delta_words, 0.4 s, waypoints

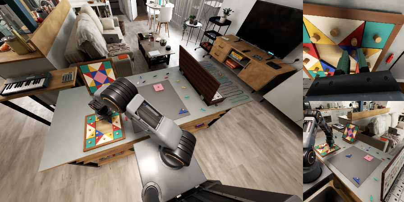R -327 690 345, 0 100 1, 83 0 56, 22. Base. Camera 736, 0 81 59, 100 0 0

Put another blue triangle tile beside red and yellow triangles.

R right 49 up 39 away 27 tipaway 0 open 4 B500500500
